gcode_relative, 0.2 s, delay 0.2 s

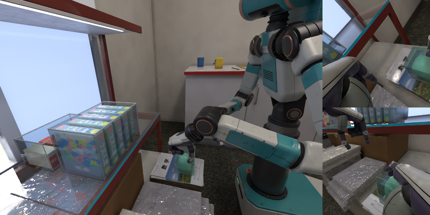R 339 139 182, -24 66 -71, 94 34 0, 93, tips 15 -37 105, 21 130 99, 4 132 103, -13 133 99, -32 124 76. L 453 299 247, 0 0 -100, -90 43 0, 34, tips 15 -11 122, 15 -84 123, 6 -36 87, -9 -32 79, -18 -33 70. Camera 383 774 635, 27 -90 -35, -96 -27 -4

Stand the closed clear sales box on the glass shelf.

T1 G91 G1 X-1.1 Y-0.2 Z-3.1
